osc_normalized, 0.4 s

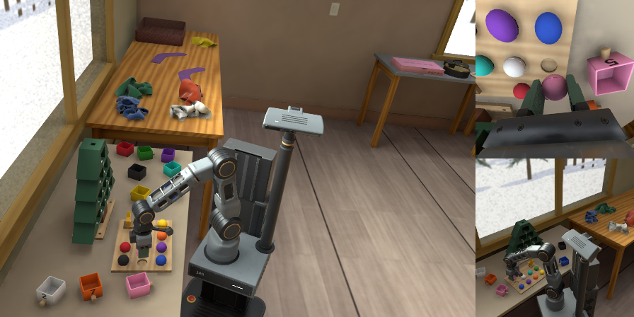R 321 -245 93, 0 -1 -100, 77 64 0, 40. Base. Camera 1379 351 1261, -83 -22 -51, -32 94 13

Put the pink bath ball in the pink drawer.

[0.485, 0.209, 0.091, 0.000, 0.000, 0.000, 0.20, 0.000, 0.000, 0.000]
